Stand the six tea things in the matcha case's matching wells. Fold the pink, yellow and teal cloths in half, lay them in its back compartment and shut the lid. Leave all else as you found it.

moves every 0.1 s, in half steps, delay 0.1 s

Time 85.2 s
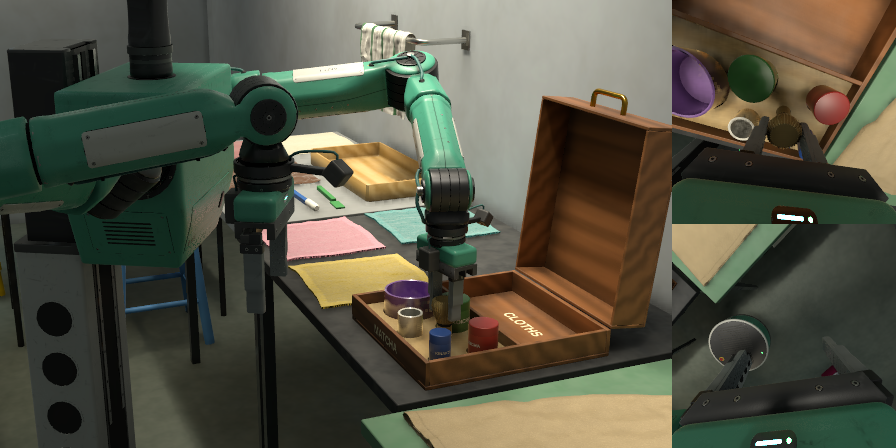C517 R479604524499600500484500401110e388562508 L546660637500600500548500412044e538574724

L498498502
hold
hold
hold
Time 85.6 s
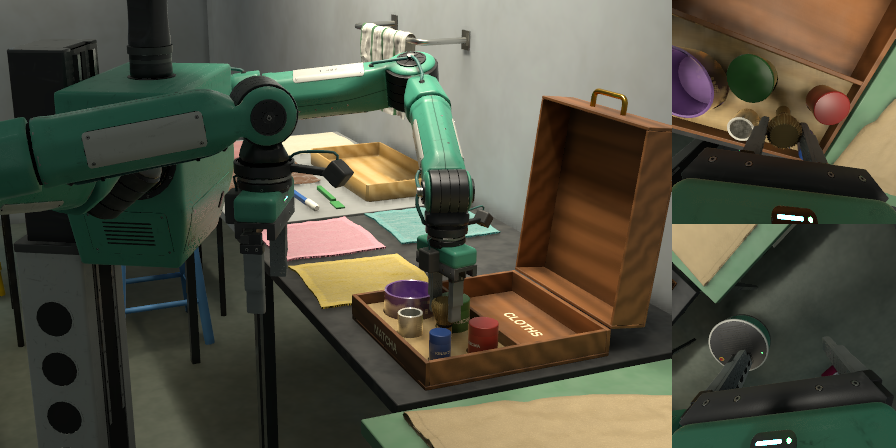C517 R479604524499600500484500401110e389562508 L546660637500600500548500412044e538574725

hold
hold
L498498502500500500511
hold
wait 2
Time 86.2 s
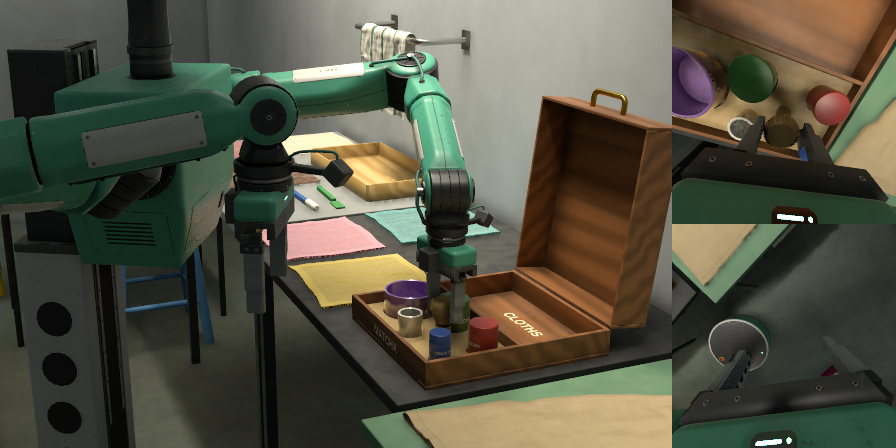C517 R479604524499600500484500401110e388562508 L546660637500600501548500412055e538574725

hold
hold
L498480502
L498462502
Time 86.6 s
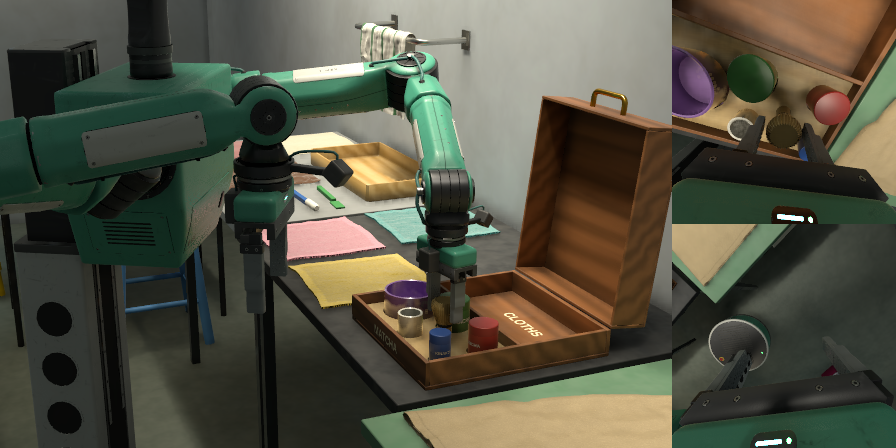C517 R479604524499600500484500401110e388562508 L546660637500600501548500412055e538573725

L497442505498494500500
L493430509498488500500
L487430516500482500500
L482440523500480500500
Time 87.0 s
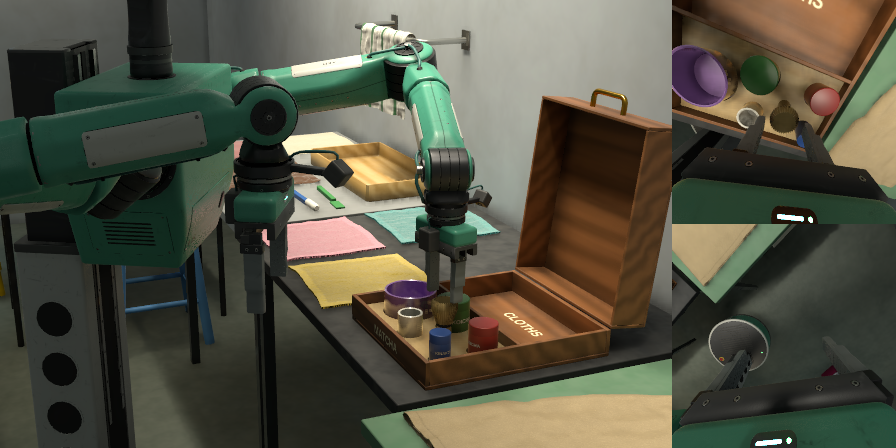C517 R479604524499600500484500401110e388562508 L546648638500600500553499415055e537566728

L480452524500478500500
L483462521500478500500
L487472516500484502500
L492482512500488502500
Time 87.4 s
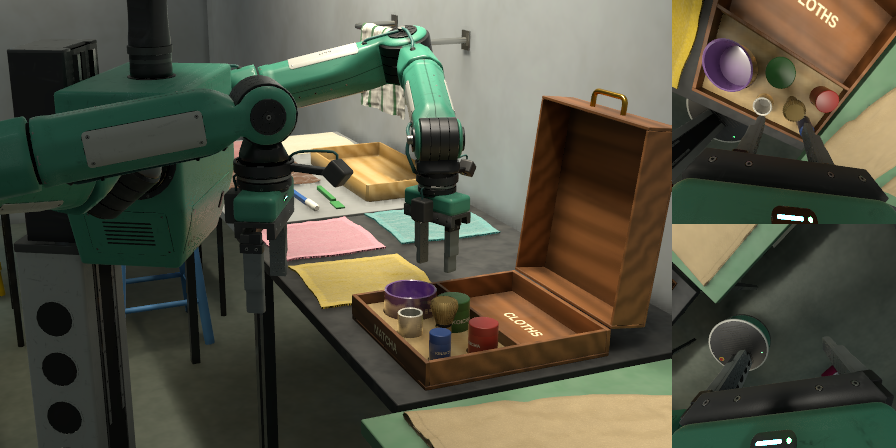C517 R479604524499600500484500401110e388562508 L542638642501600500565500424055e535561733

L495490507
L497496505
hold
hold
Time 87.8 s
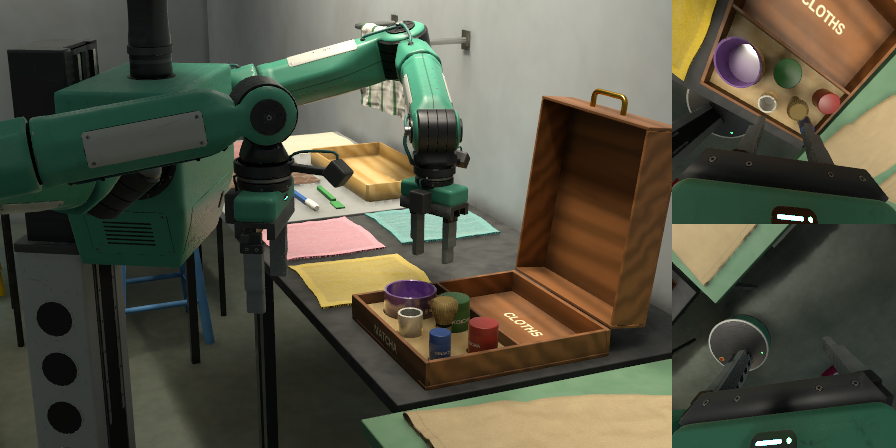C517 R479604524499600500484500401110e388562508 L541637643500600500568500427055e535560734

B500500501
B502502508
B504507520
B507512535
B509516549
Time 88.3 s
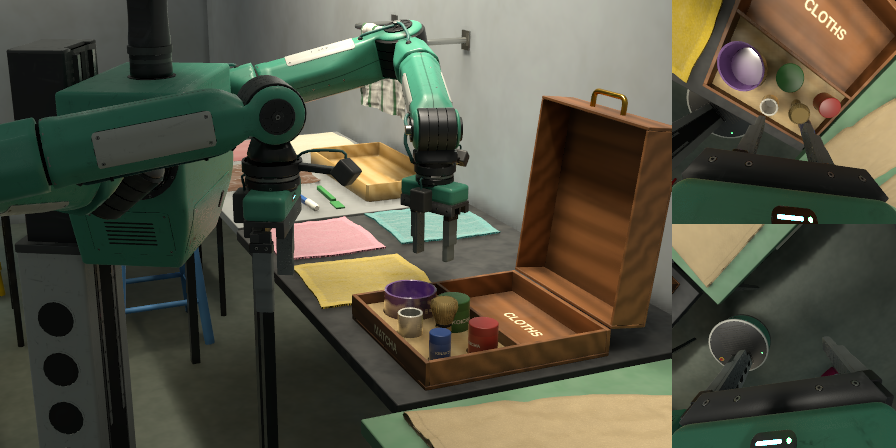C517 R486604527500600500487500401110e400562509 L543636649500600500571500429055e533560743

B512520560
B513523568
B514524572
B513524574
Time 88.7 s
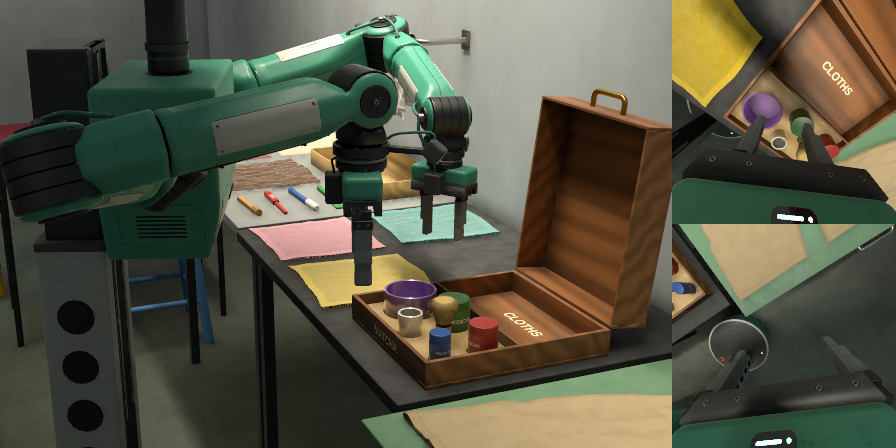C517 R516604552499600500506500400110e437562518 L551637683500600500583500444055e522560774

B513523571
B512522566
B511519559
B509516548
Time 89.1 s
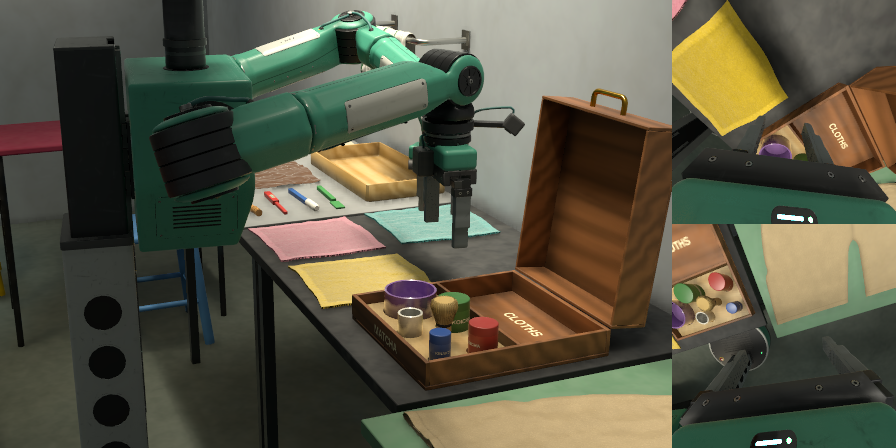C517 R544604585499600499526500403110e471562535 L550637720500600500592500462055e505560802

B507511535
B504506519
hold
hold
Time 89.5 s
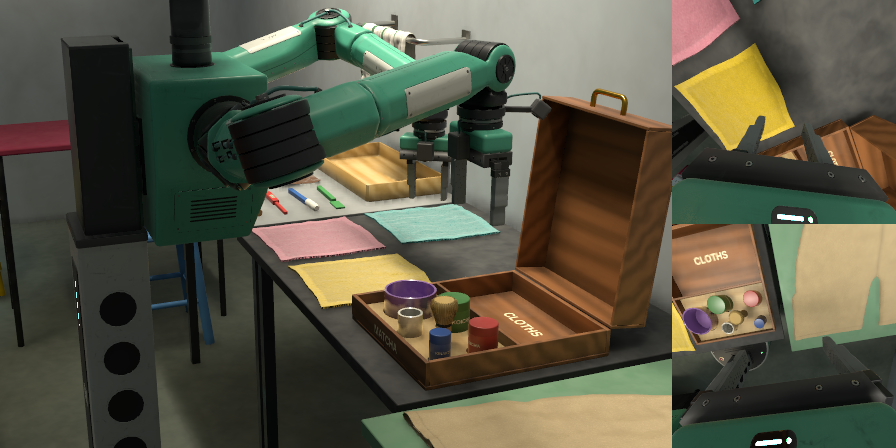C517 R553604601499600499535499406110e482562542 L548637736500600500595500470055e498560811

hold
hold
hold
hold
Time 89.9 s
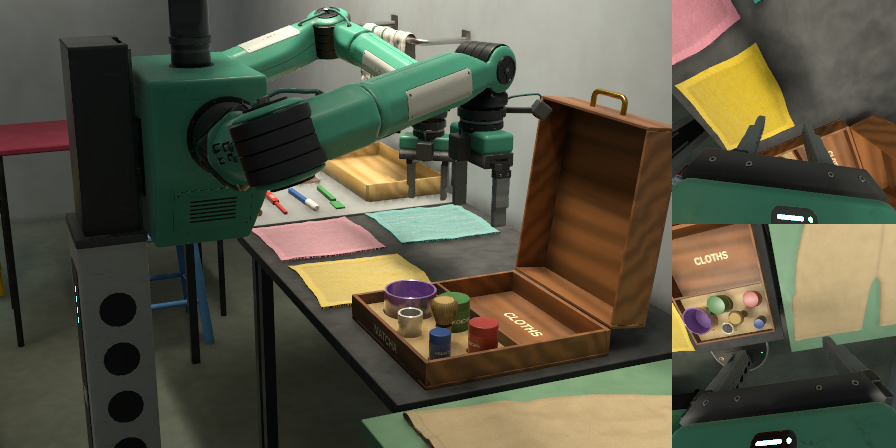C517 R553604600499600499534500406110e482562542 L548637735500600500595500470055e498560811

hold
hold
L485500519500496500500
L470502540500492500500
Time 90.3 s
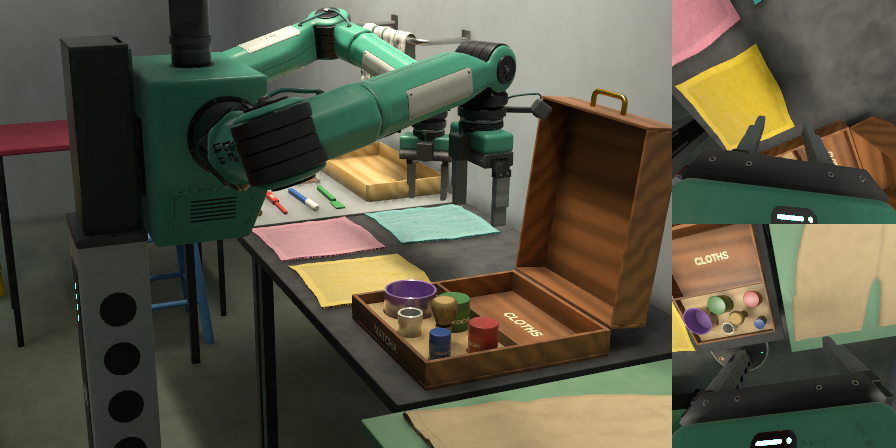C517 R553604600499600499534500406110e482562542 L548637735500600500595500470055e497560812

L456504562500486500500
L446504574498482500500
L442506579498482500500
L442506579500482500500e432498562
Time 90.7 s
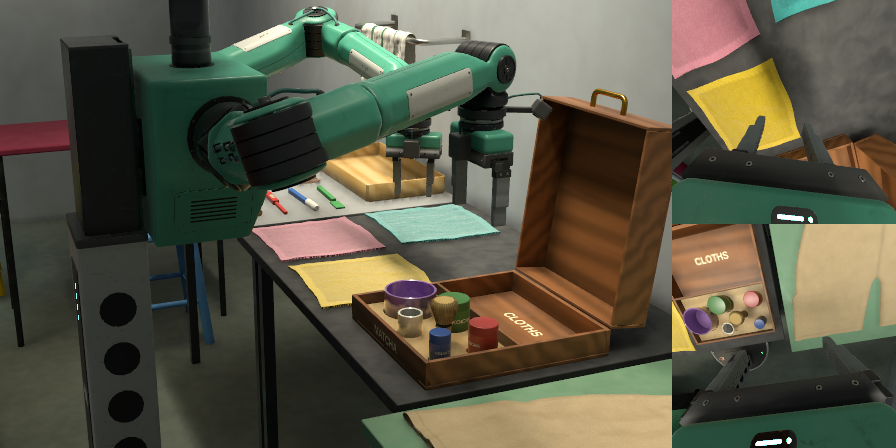C517 R553604600499600499534500406110e482562542 L539638749500600499598500481055e485561826

L442506579500482500500e427498559
L442506579500482500497e423502558
L441506579500482500497
L441506579500482500500
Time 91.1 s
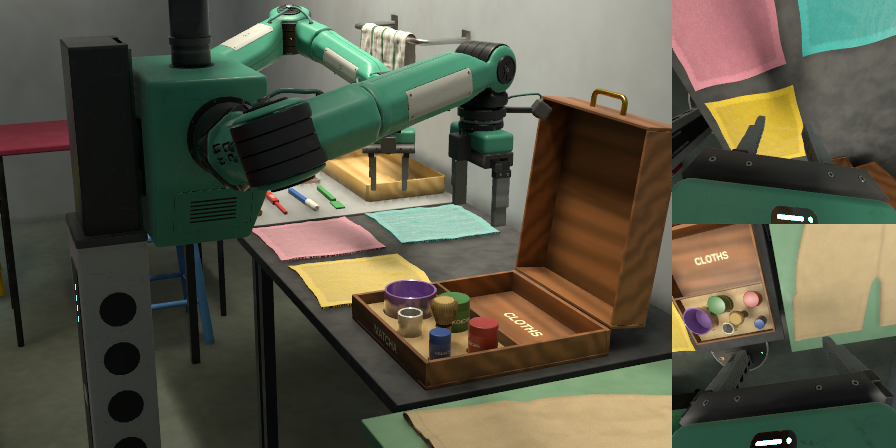C517 R553604600499600500534500406110e482562542 L527639765500600499600500494052e468561838

L442506579500482500500
L442506579500482500500
L442506579498482500500e405516537
L442506579500482500500
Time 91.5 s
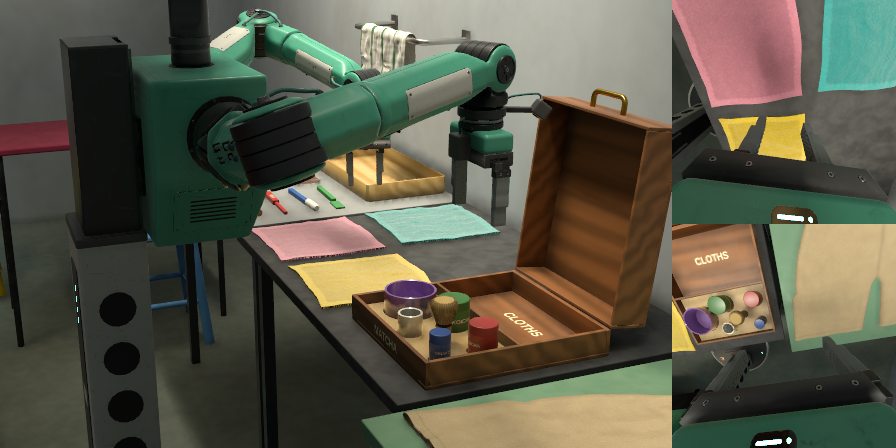C517 R553604600499600499534500406110e482562542 L515641782501600498600499507052e448565848

L442506579500482500500
L442506579500482502500
L442508579500484502500
L442512579500486500500
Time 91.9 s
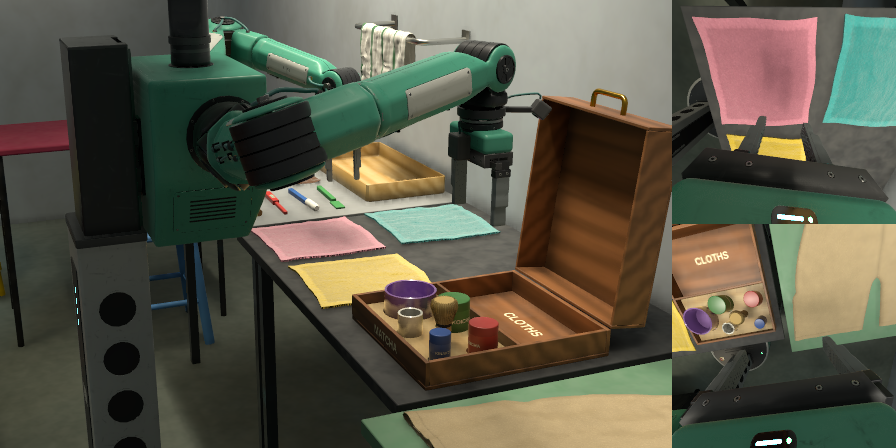C517 R553604600499600499534500406110e482562542 L503642799501600498598500521052e425572854

L442518575500488500500
L441528573500488500500
L446542566500488500500
L449552557500488500500
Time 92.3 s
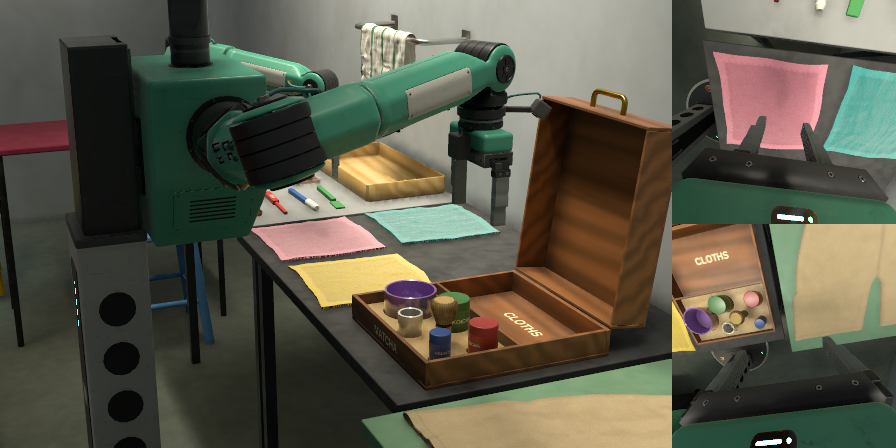C517 R553604600500600499534500406110e482562542 L491648814501600497596500530052e404580853

L457558546500492500500
L466556536
L472546525
L480530516
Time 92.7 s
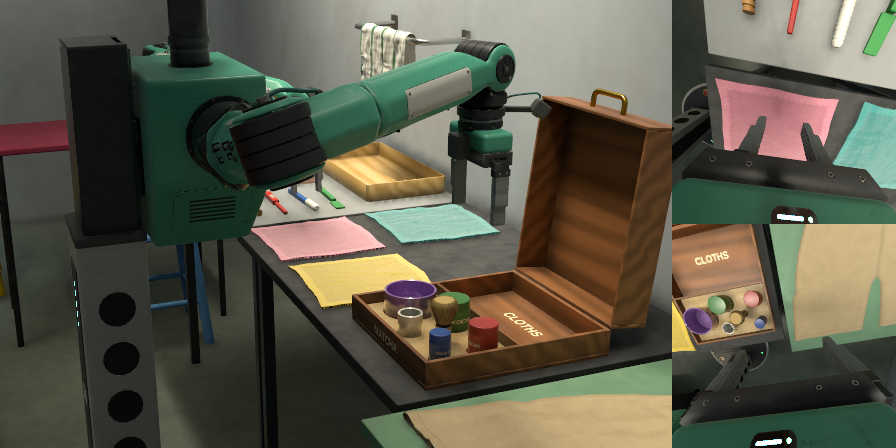C517 R553604600499600499534500406110e482562542 L482660824501600497594500534052e394585851

L491514508
hold
hold
hold
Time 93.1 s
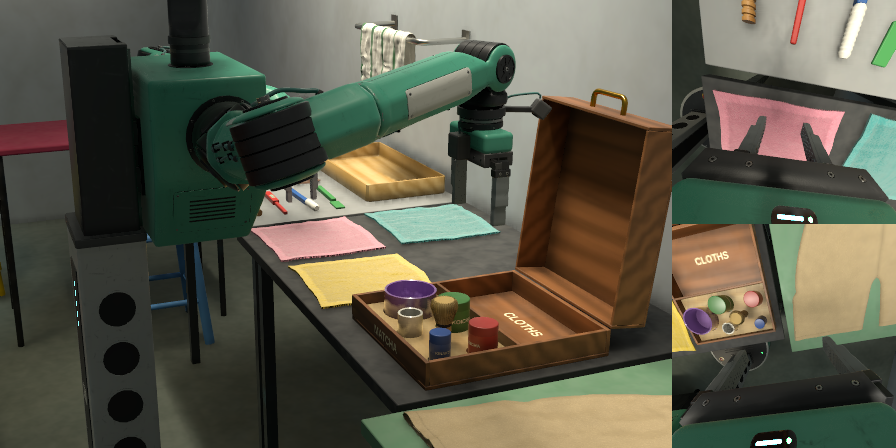C517 R553604600499600499534500406110e482562542 L480663825501600497594500534052e393586851

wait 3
L500500498
hold
L498498498
hold
hold
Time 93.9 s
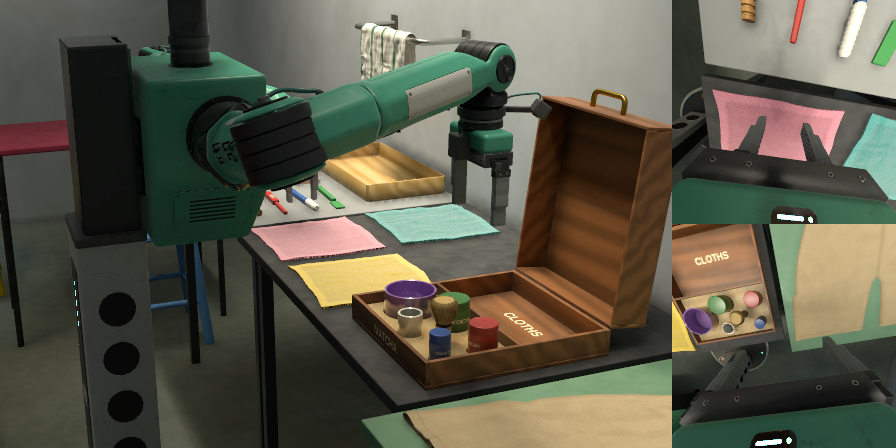C517 R553604600499600499534500406110e482562542 L480663825501600497594500534052e393586851

R498500500
R501504504502502500500
R503508508504506501500
R506512511506508501500e516522499
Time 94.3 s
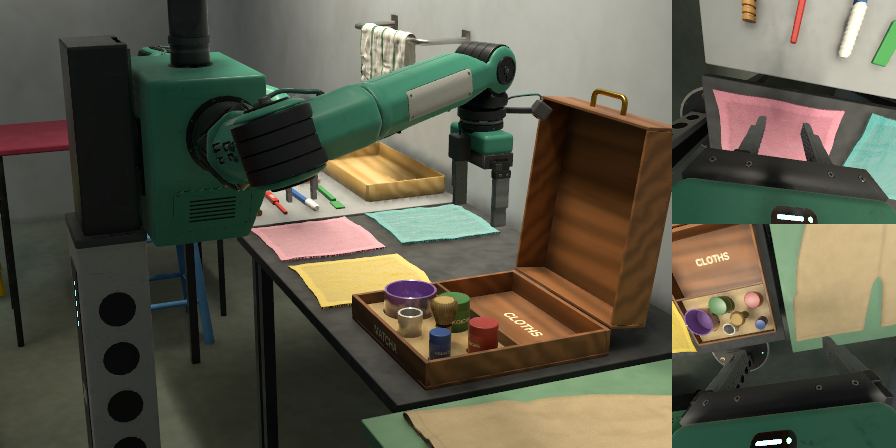C517 R554605601499600501532501405110e483563542 L480663825501600497594500534052e393586851

R509518517509510503500e522532498
R512524522511512502500e526538500
R515528528511514504500e531540501
R516532536513516506500e537544504
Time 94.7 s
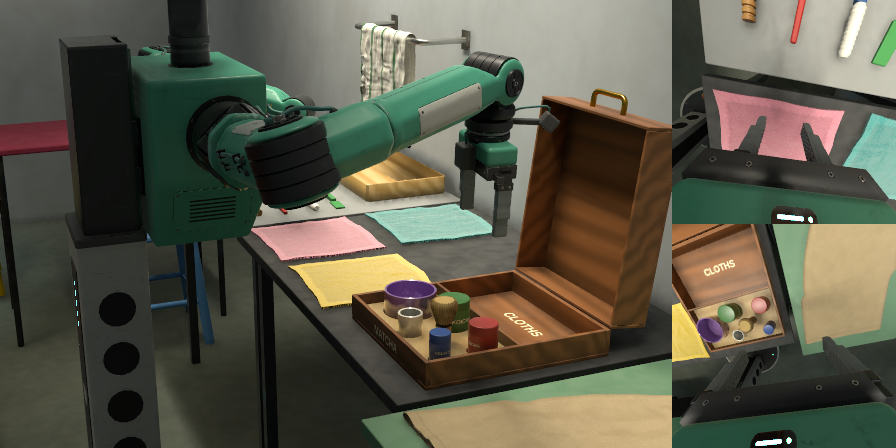C517 R556610606497600508524508403110e488570542 L480663825501600497594500534052e393586851

R520534543515520506500e539550505
R521536551515522507500
R520538557516522509500
R522542567516522511500
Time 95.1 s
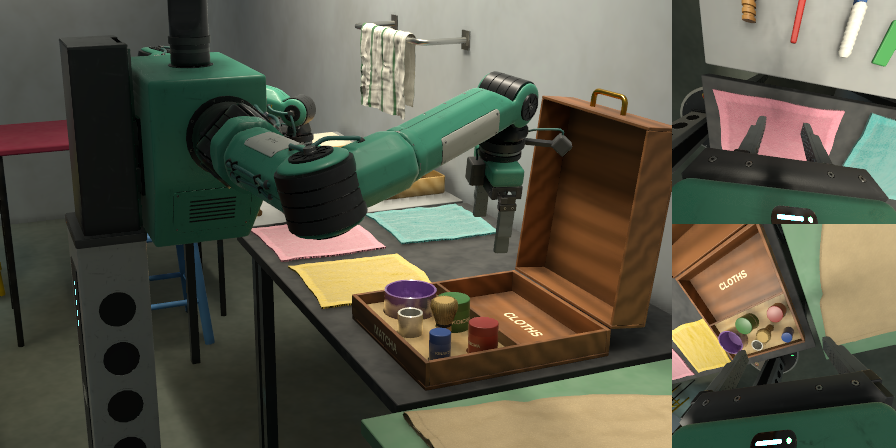C517 R561618617493598520508520402110e498581544 L480663825501600497594500534052e393586851

R521540578516522513500e565562525
R521542590515524516500e569560533
R519538598513524516500
R514536607511524518500
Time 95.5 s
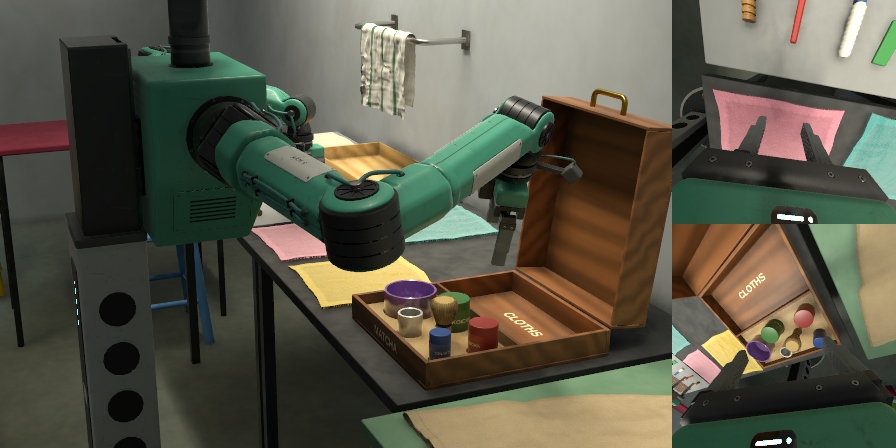C517 R566628635487594532488530405110e512594551 L481663825501600497594500534052e393586851

R510534616512522520500e577556560
R505532625510522523500e579546568
R498526632506522523500e580540576
R489522638502520524500e579534584
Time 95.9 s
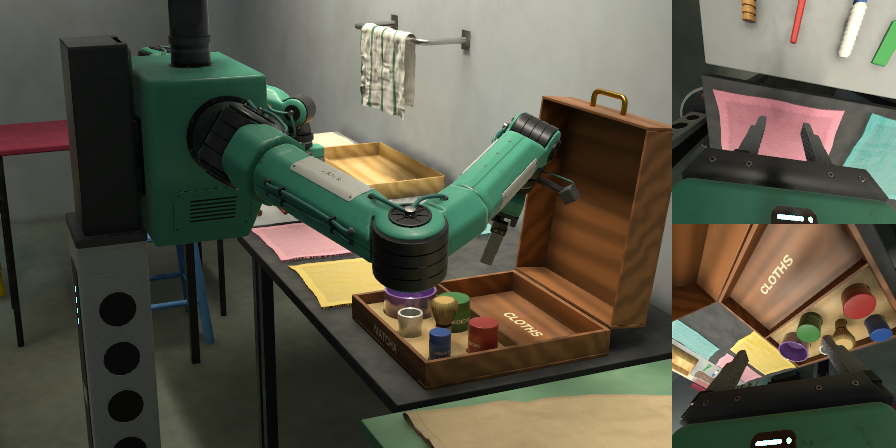C517 R568635661478589540468532411110e528604565 L481663825501600497594500534052e393586851

R482520643500520522500e579528594
R474516644495520521500e576522603
R466512644494518521500e571516608
R458508643491518520500e566506611
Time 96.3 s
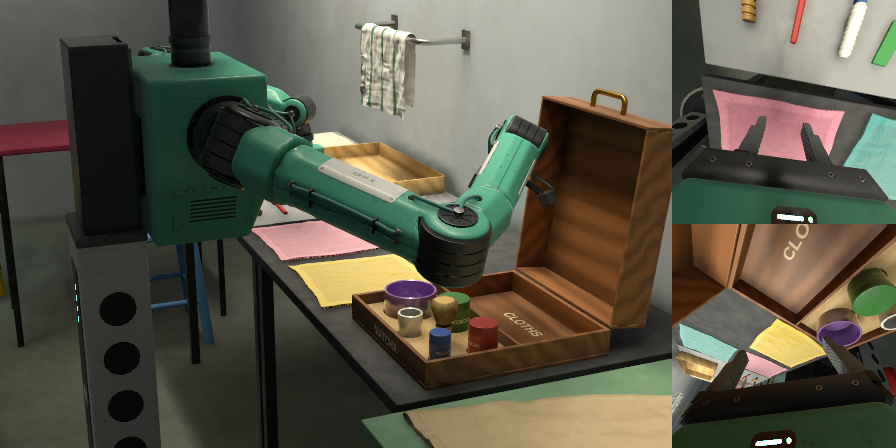C517 R563639693469586541451522416110e544609586 L480663825501600497594500534052e393586851

R447508641487518518500e561498619
R440506636484516515500e555486622
R435506629484516513500e546480624
R428506622481518509500e538474625
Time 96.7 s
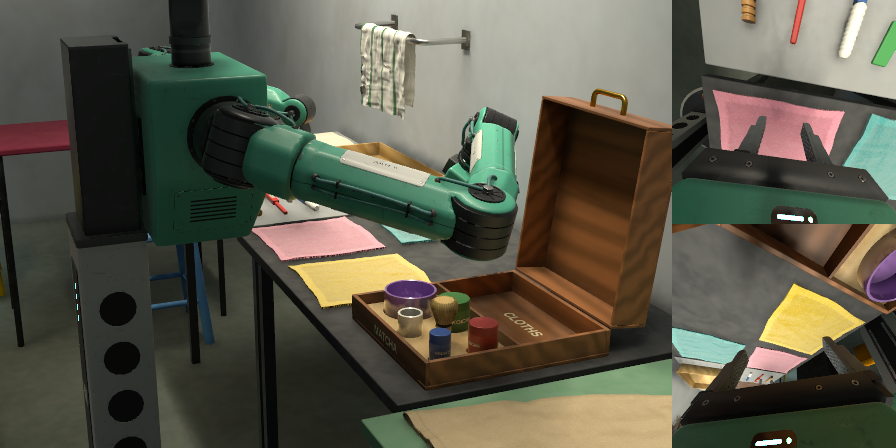C517 R549641725463586534437504422110e556607612 L480663825501600497594500534052e392586851

R424508612479518506500e529466625
R422510603478516504500e521462622
R423512594480516501500e511462622
R423516582479518497500e502462617
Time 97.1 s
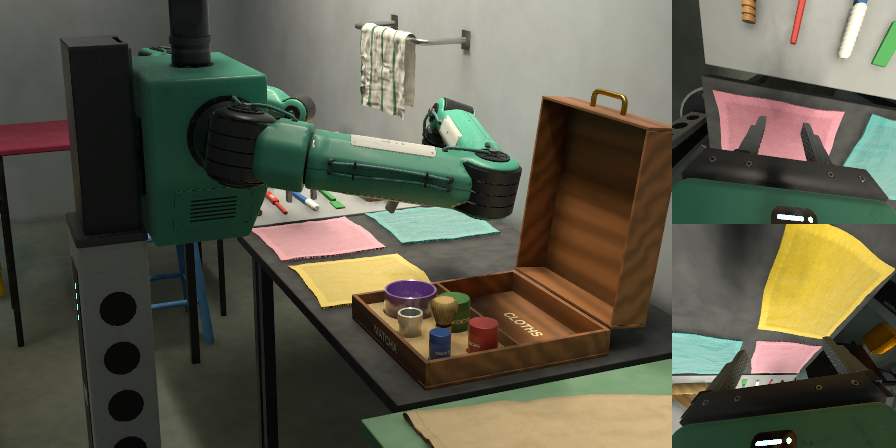C517 R535643745464590525430492429110e561599638 L480663825501600497594500534052e392586851

R423518574481518493500e495454614
R428518563480518491500e488456608
R432520554482518491500e482458598
R437522547484518489500e477458593
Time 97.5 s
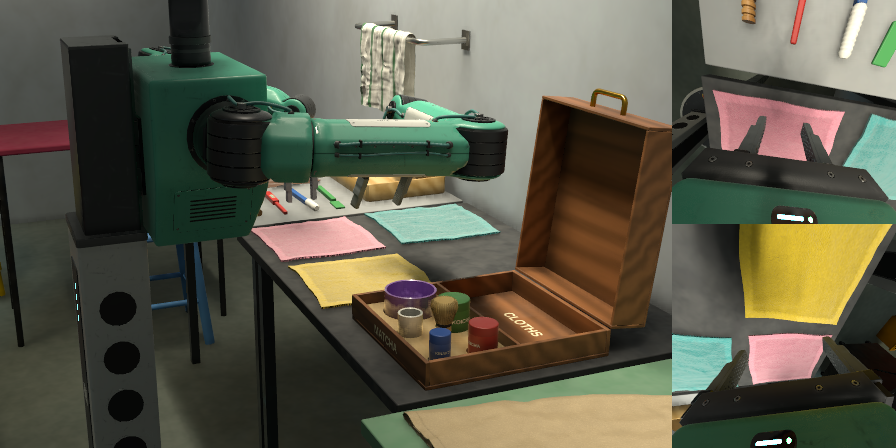C517 R519648760472595515420486441110e559589662 L480663825501600497594500534052e393585851

R444524540486516488500e474458586 Le504500501
R449524535487516486500e469462582
R456522528489514486500e469466570
R461522523492514487500e468468564
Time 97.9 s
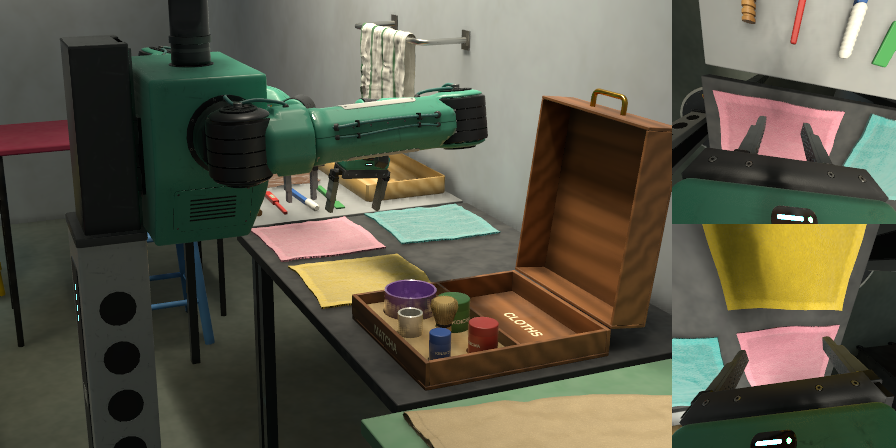C517 R508654768483598508413489452110e552581679 L480663825501600497594500534052e393586851

R467520518492514487500e467468558
R470518513494512487500e470476550
R474516513496510489500e471482546
R481514509496508490500e474482537
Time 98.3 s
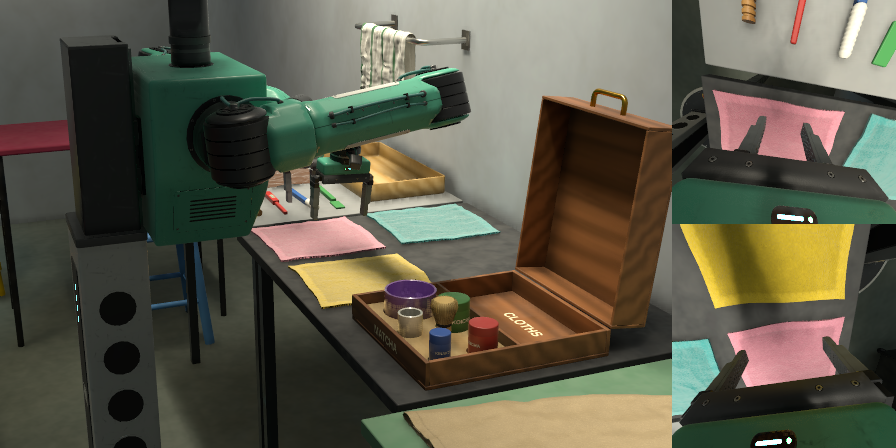C517 R502658772493600504408495461110e546575690 L480663825501600497594500534052e393585851

R485512507496508490500e477484530
R489510504499506492500e482490523
R492504501499504496500
R494502499500502498500
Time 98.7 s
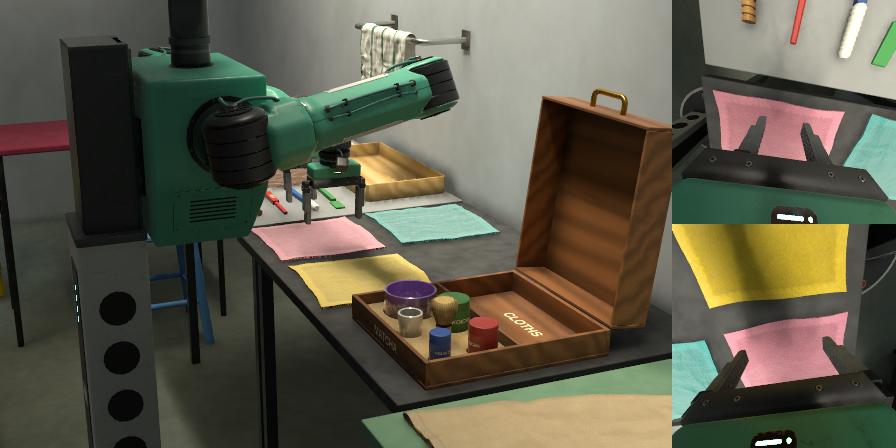C517 R500660773498600503406499465110e542572695 L480663825501600497594500534052e393586851

hold
hold
R500498498
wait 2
R497496496
hold
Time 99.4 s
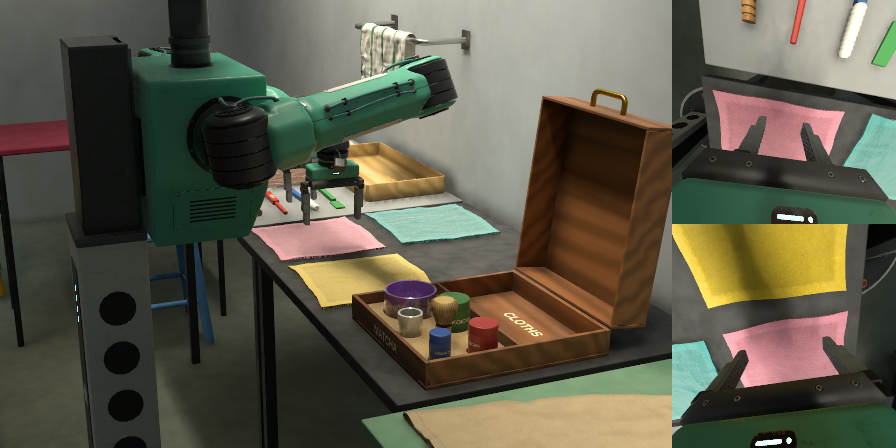C517 R500661774499600503406500466110e542572696 L480663825501600497594500534052e393586851

hold
hold
R500508498500500500487 L499506496
R501520496500500500464 L499516496
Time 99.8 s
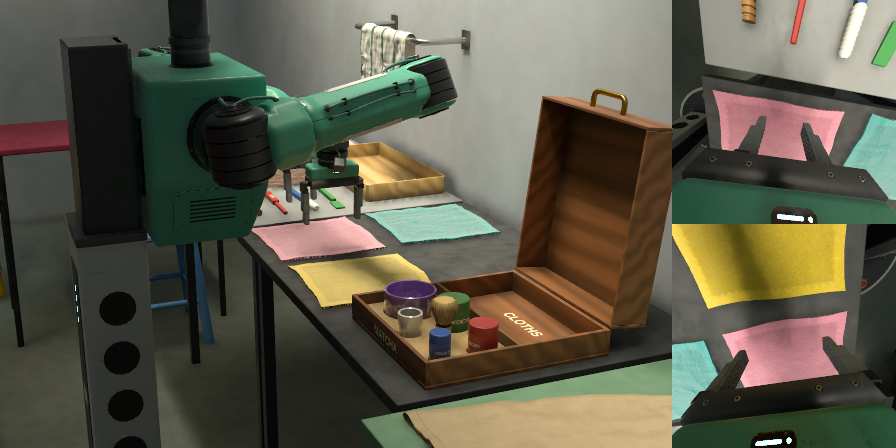C517 R500661773499600503406500466098e542572696 L480663825501600497594500534052e393586851

R501530496 L499524494
R501536496500500498474 L499530492
R501538496 L497532492
R502540498 L499532492
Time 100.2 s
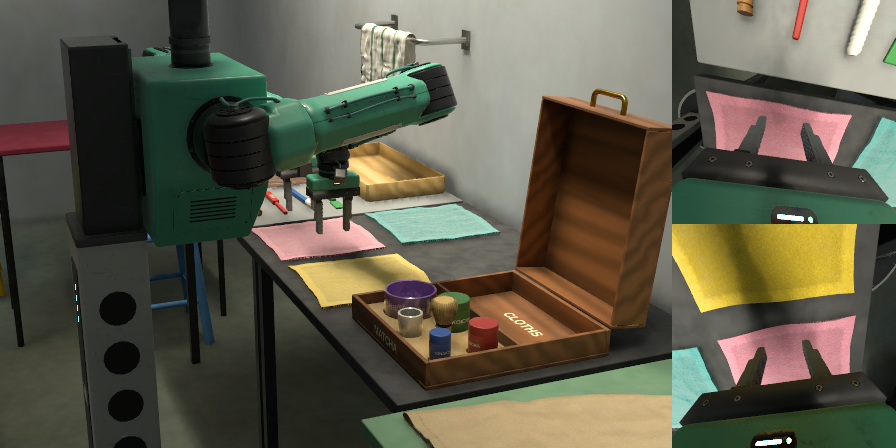C517 R500669773499600502406500466050e542576697 L480670824501600497594500534052e395586852

R502536498 L499530492
R499532496 L499526494
R498524498 L499520496
R498516498 L499512496
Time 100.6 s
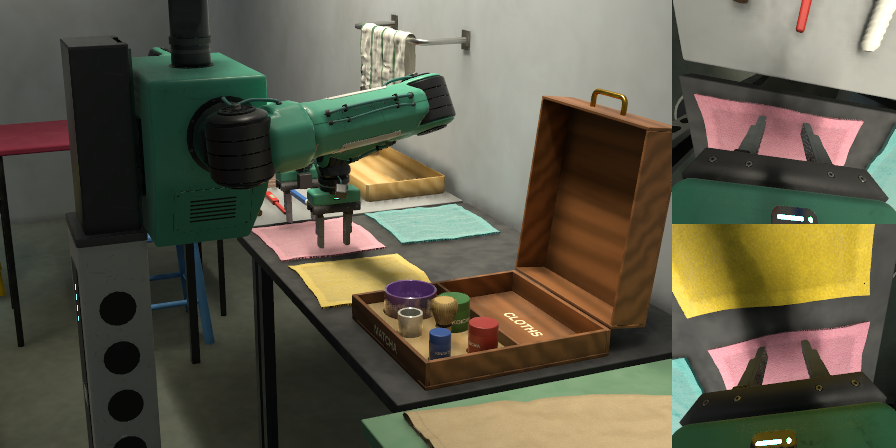C517 R500676773499600502406500466050e541581698 L480676823501600497594500534052e398586852

L499504496502500500500
hold
R500498498
hold
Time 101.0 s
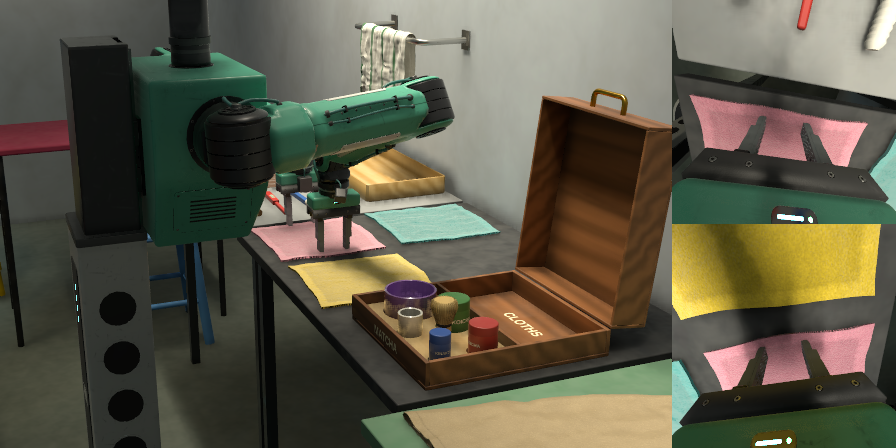C517 R500677773499600502406500466050e541581698 L480677823501600498594500534052e398586852

hold
R500500498 L500500498
R500502498 L500502498
R500504498 L498504498
R498504498 L498504498
R498504498
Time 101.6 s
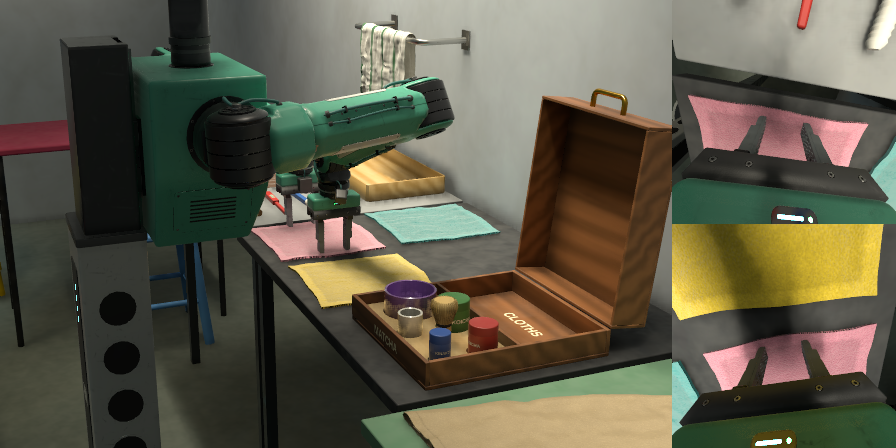C517 R500678773499600502406500466050e541582698 L480678823501600498594500534052e399586853

R499504496 L499502496500500500497
R499504496 L499504496
R500504498 L500504498
R500504498 L500504498
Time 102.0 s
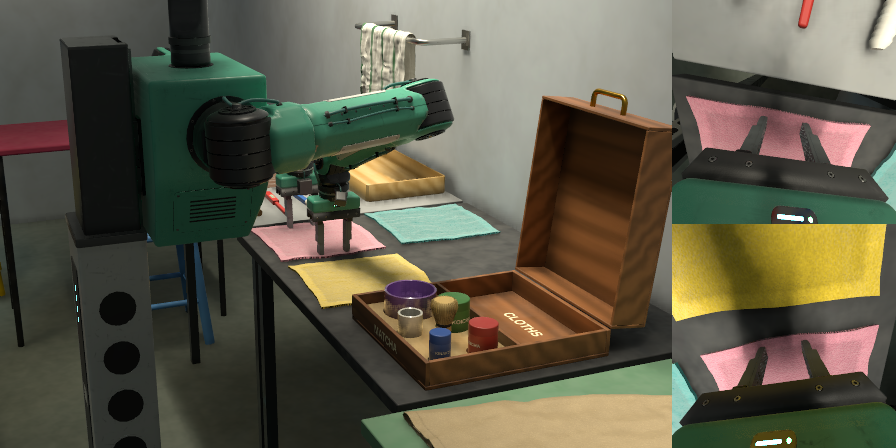C517 R500679773499600502406500466050e541583698 L480679823501600498594500534049e399586853

R500504498
L500502498
R500504498500500500492 L500502498500498500494
hold
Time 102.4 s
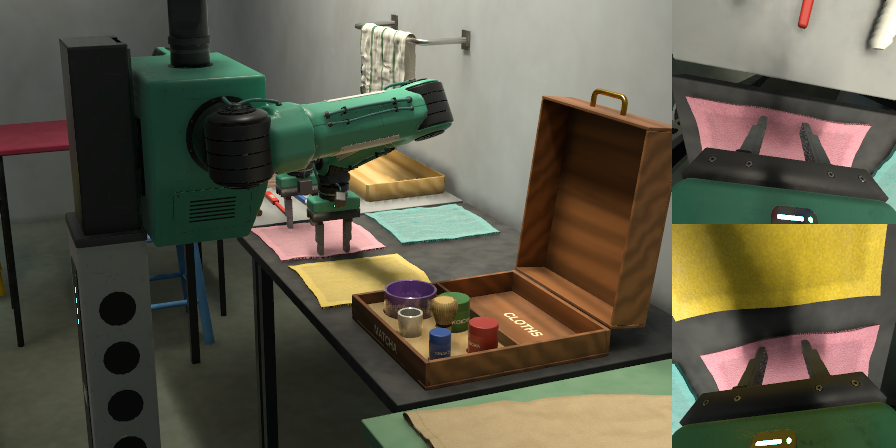C517 R500679773499600502406500466043e541583699 L480679823501600498594500534048e400586853

L500502498500500500500
hold
R499504496500500500492 L500502498500500500492
hold
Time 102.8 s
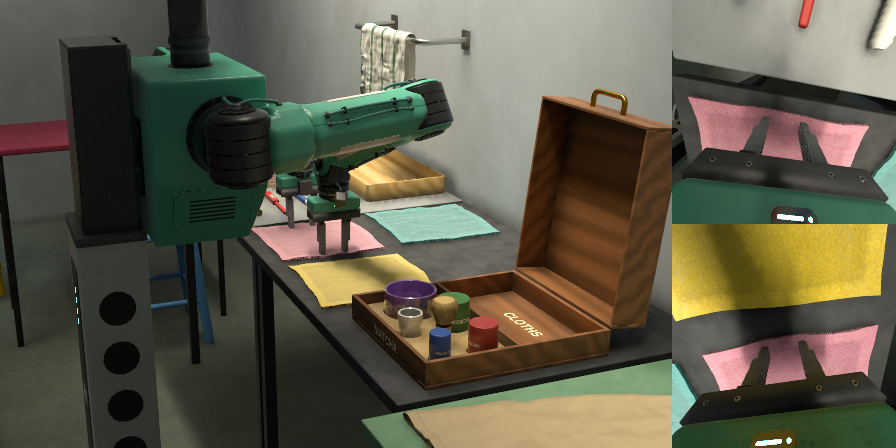C517 R500679773499600502406500466036e541583698 L480679823501600498594500534036e400586853

R499502496500500500493 L500502498500500500492
hold
R500504498500500500492 L498502498500500500493
hold
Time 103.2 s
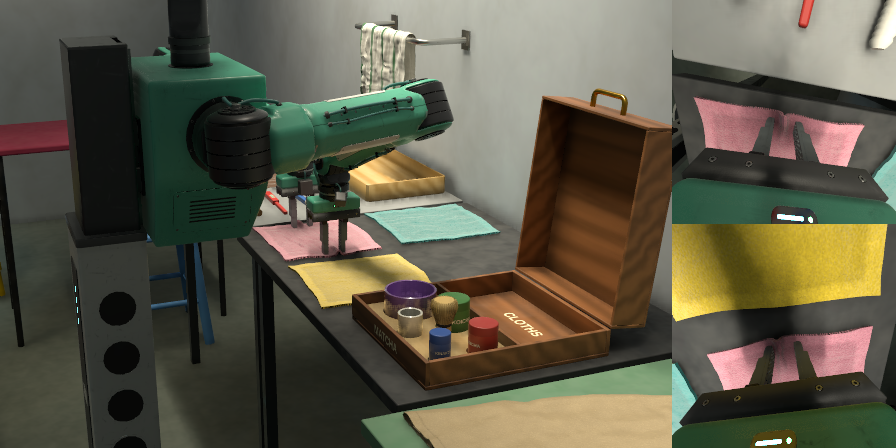C517 R500679773499600503406500466022e541583698 L480679823501600498594500534022e400586853

R500504498500500500492 L498504498500500500492
hold
R499504496500500500493 L500502498500500500493
R499504496500500500493 L500502498500500500493
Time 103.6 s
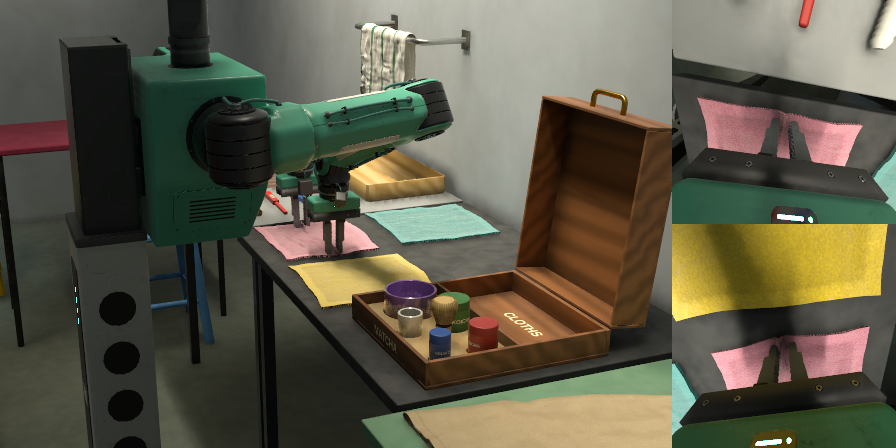C517 R500679773499600503406500466008e541583698 L480679823501600498594500534007e400586853

hold
hold
hold
R497504496
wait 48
R497492496 L500492498
R497480496 L498480498
R497466496 L498466498500500498495
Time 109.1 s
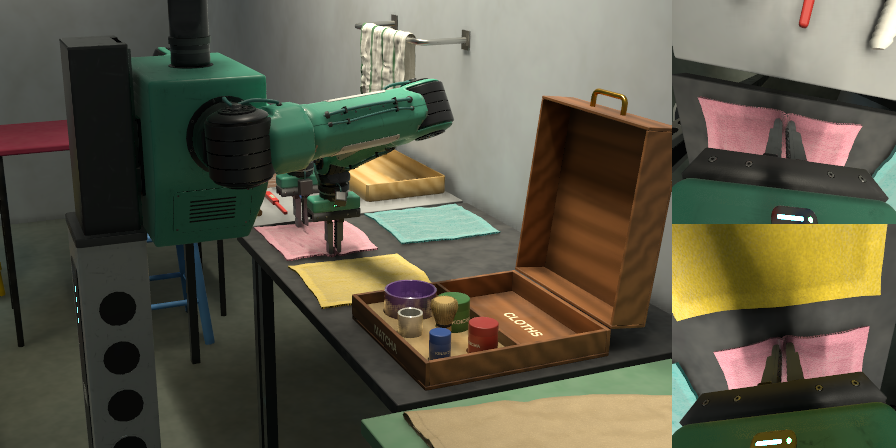C517 R500678773499600503406500466006e541582698 L480678823500600498594500534006e399586853

R497454496500500500495 L498454498
R497450496 L500450498
R497452496 L500450498
R499452496 L500450498
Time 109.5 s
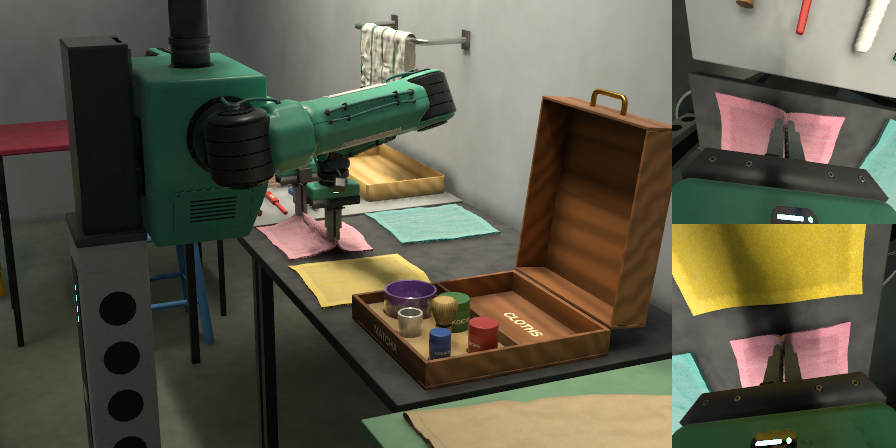C517 R500669773499600503406500466004e542576696 L480669823501600498594500534004e395586852

R500450498 L500452498
R498450498 L500450498500500500500
R497452496500500502500 L498452498
R497452496 L498452498
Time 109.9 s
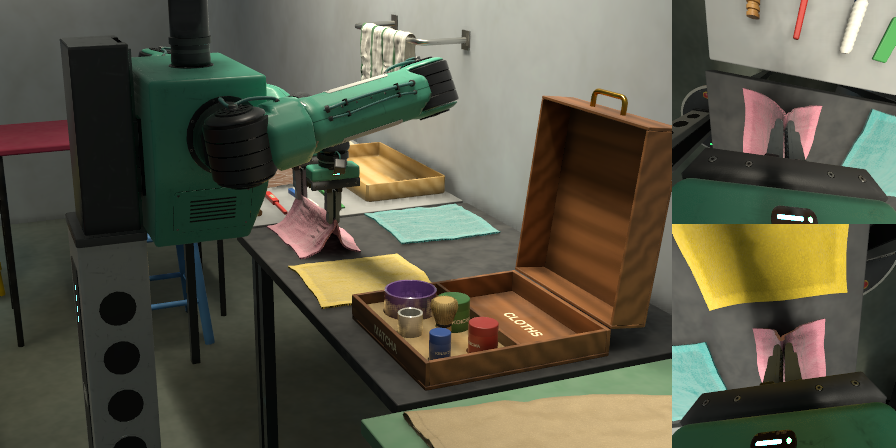C517 R500658773499600503406500466004e542570694 L480658823501600497594500534004e392586851

R499452496 L500450498500500500500
R499450496 L501450496
R503452493 L503452495500500498500
R510456488500500498500 L510456490
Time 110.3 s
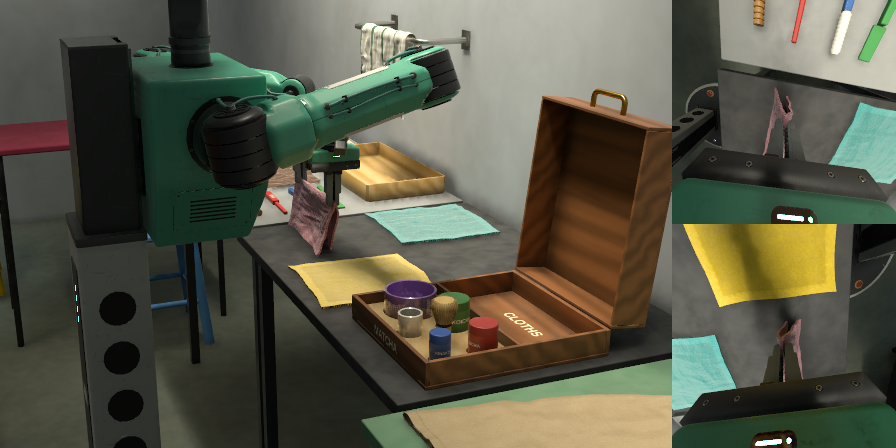C517 R500648773499600503406500466004e543565692 L481648823501600497594500534004e391585851

R515458483 L517458483
R523466478 L525466478
R532474474502500500500e515478467 L530474475500500498500
R533480470502500498500e515482467 L534478472
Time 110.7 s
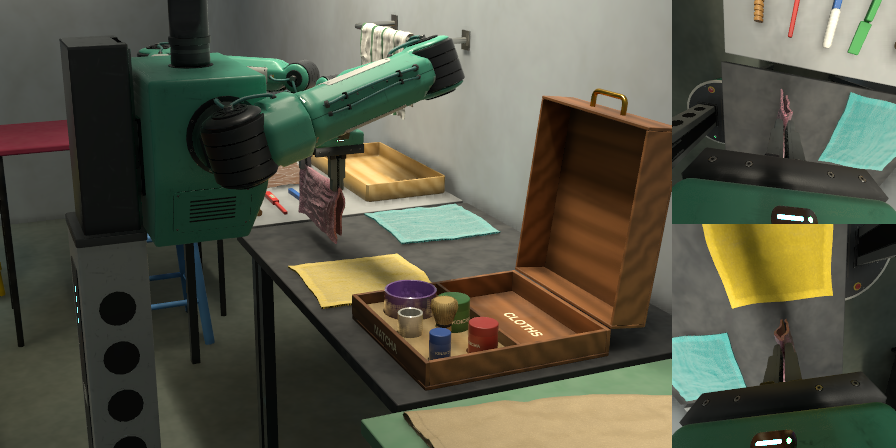C517 R504641769499600503406500466004e545560686 L485641820502600497594499534004e397583852

R533480470 L533480470502500498500e544478509
R533482470500500498500 L533482470502500498500e550474506
R533482470502500498500 L533482470502500498500
R535484470 L533482470502500498500
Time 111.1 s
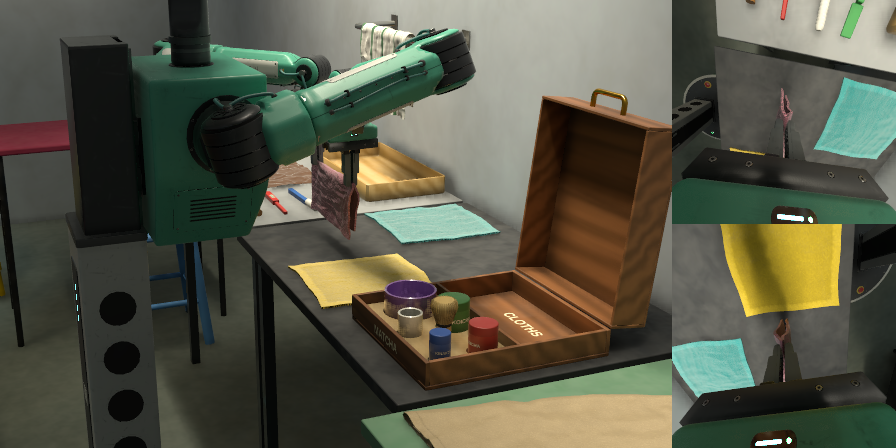C517 R512637763501600504406502466004e549558678 L493637814504600498594497534004e407578854

R535482470499500496500 L533480470501500496500
R532484472 L532482472
R527486477502500498500 L526484475
R521488480502500498500 L521488480
